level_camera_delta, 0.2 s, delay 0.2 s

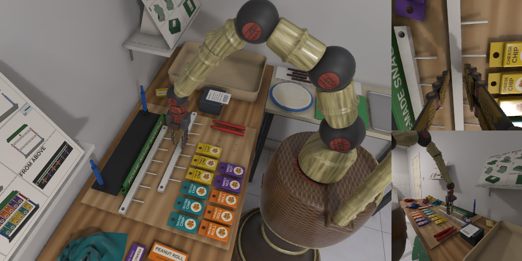R -50 988 777, 0 100 0, 95 0 -30, 30. Base. Camera 1832, 2 76 65, 100 -2 0

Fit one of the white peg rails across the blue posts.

R500530500500500500500
